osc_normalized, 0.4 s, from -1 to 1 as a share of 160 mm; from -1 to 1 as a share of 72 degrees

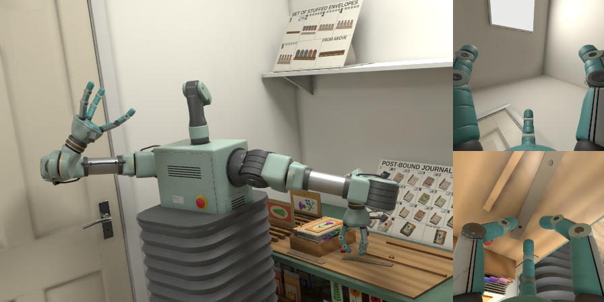R 354 -364 53, -6 4 -100, -99 9 6, 38, tips 0 -27 147, 23 13 146, -23 14 147. L -263 78 680, 53 -39 75, 43 -64 -64, 142, tips 0 82 147, 71 -41 147, -71 -41 147. Base. Camera -1236 -1199 756, 74 64 -17, 64 -76 -11

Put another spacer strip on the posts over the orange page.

[-0.005, -0.121, -0.054, -0.017, -0.026, 0.054, 0.44, 0.000, 0.000, 0.000, 0.000, 0.000, 0.000, 0.000, 0.000, 0.000, -0.005, -0.005, -0.001, 0.000, 0.000, 0.000, -1.00, 0.000, 0.000, 0.000, 0.000, 0.000, 0.000, 0.000, 0.000, 0.000, 0.000, 0.000, 0.000]
